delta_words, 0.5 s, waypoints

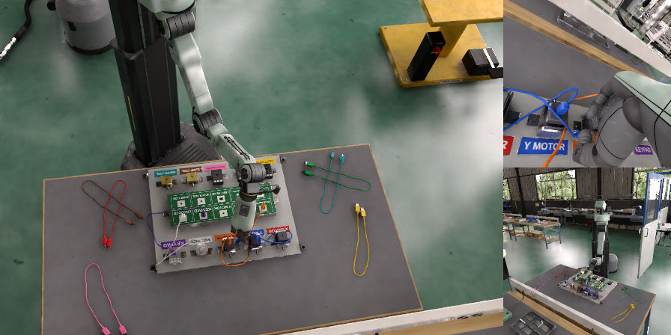R 124 1855 750, 0 100 0, -26 0 -97, 11, tips 22 34 129, 23 76 131, 8 52 89, -13 48 80. Base. Camera 2754, 7 87 48, 100 -8 0

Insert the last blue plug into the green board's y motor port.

R right 1 down 7 tipaway 0 close 4t500502499i500496499m500500499r500500499 B500500500
